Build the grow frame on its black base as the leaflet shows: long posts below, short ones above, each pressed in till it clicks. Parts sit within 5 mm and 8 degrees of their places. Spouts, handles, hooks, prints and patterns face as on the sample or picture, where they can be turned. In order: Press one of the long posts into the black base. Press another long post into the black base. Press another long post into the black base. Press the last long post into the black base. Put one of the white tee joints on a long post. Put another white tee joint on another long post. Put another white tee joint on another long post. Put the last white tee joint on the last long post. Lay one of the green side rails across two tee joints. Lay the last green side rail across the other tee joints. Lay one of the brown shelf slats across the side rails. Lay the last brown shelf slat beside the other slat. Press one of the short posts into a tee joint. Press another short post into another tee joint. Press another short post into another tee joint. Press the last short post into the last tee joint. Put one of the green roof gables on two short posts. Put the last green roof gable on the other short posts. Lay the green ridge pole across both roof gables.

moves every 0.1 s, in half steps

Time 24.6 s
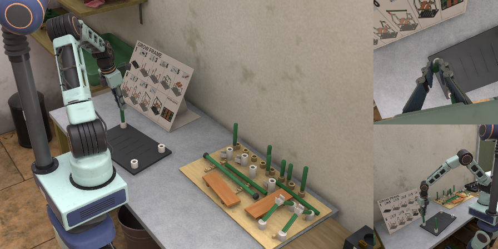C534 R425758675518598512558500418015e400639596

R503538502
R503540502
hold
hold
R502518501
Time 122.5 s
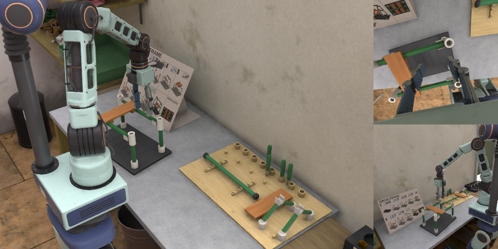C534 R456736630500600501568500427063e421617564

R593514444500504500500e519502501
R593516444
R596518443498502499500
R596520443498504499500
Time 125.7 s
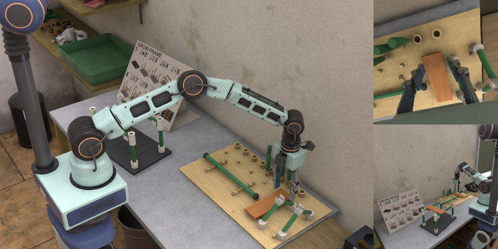C534 R583775556500600500558500419063e501672562

R504508515
hold
hold
R500500500
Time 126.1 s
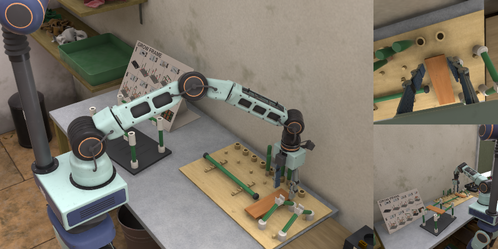C534 R584776558500600500558500419063e502674562

hold
R500506500500502500500
R501518498
R501526498
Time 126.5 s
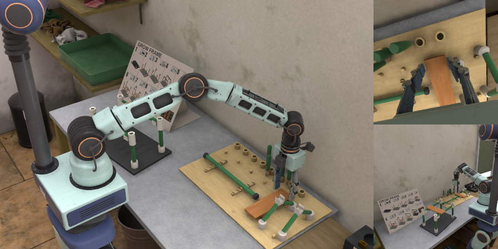C534 R584779558500600500557500418063e502675562

R500524500
R500516500
R500508500
hold
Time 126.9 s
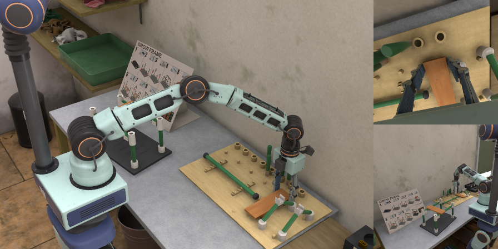C534 R584782557500600500557500418063e503677562

hold
hold
R500498500500500500460
R500500500500500500460
R500500500500500500460
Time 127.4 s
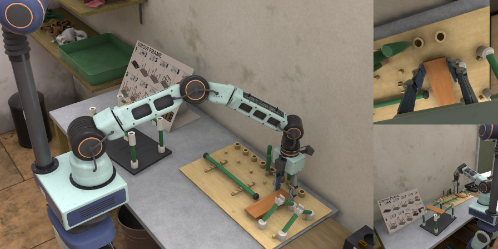C534 R584782558500600500557500418057e503677562

R500500500500500500490
R500500500500500500490
R500500500500500500490
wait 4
R495476504
R486450509
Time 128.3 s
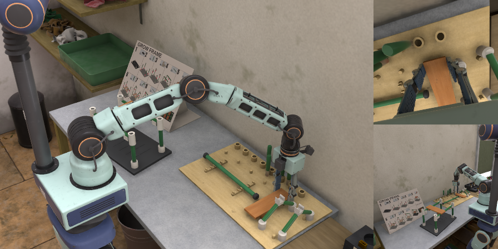C534 R583780558500600500557500418057e502675562

R461432526
R438434541
R422438552499498502500e434418546
R418444554499496502500
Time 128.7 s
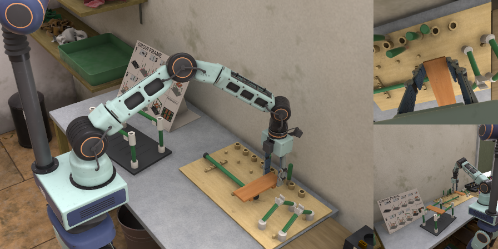C534 R572766566501600500558500418057e491658569

R417450556
R413452558500496503500
R412456560500496503500
R415458559500496503500
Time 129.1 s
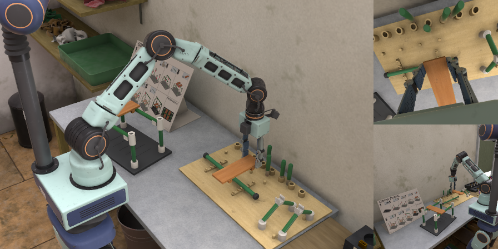C534 R553755578501600501560500420057e475643575

R415460559499496502500e427454519
R413462558499496502500
R411464561
R412466560500496503500
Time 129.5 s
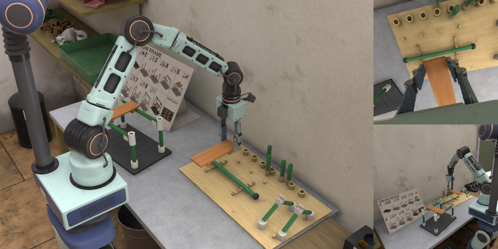C534 R534747591502600500562499422057e458632577

R412468560
R411468561500496503500
R411470561499496502500
R412472560499496502500e441480492
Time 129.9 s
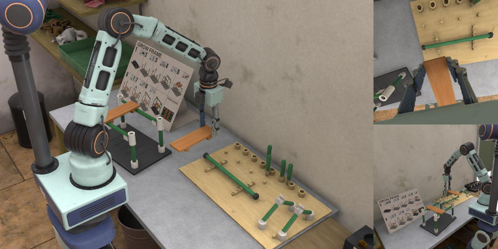C534 R514740604501600500564500424057e444625574

R411472561
R411474561500496503500
R411478561
R410482563500496500500
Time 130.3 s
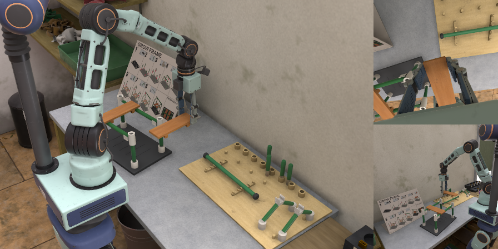C534 R495734618500600500566500425057e433621571

R410484563500496500500
R407486563
R410494563500496503500
R409502565e468504516
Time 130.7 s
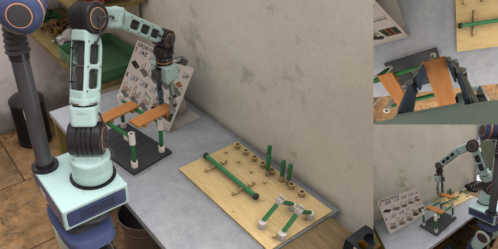C534 R474731631501600500568500427057e426620570

R410516563500496500500e467510525
R416530558e470514530
R443544540e481516533
R469550522
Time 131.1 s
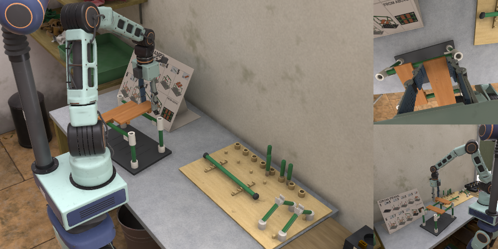C534 R457738643501600499570499428057e419623577

R489532509
R499510502
hold
hold
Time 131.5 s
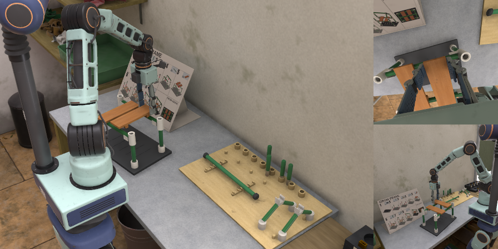C534 R456742644501600500570500428057e419624579

R497510500500498500500
R497522500
R499524502502500501500
R500520500
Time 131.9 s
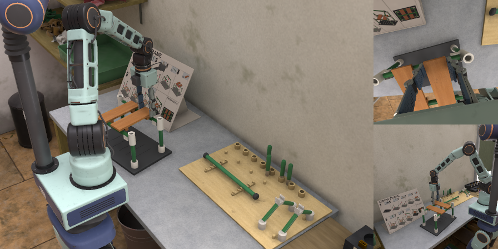C534 R455745644500600501570500429057e419625581

R501516498
R501514498
hold
hold
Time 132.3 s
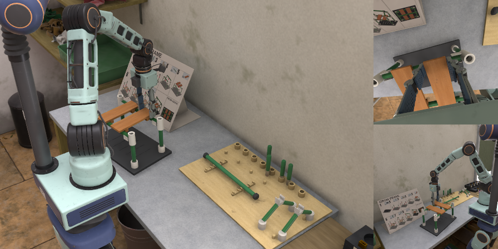C534 R455746644500600501570501429057e419625581

R501516498500500500514
hold
hold
hold
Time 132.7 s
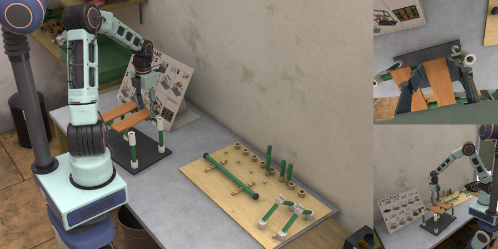C534 R455747644501600502570501429070e419625581

R501498498
R503476500
R519458494
R543456485
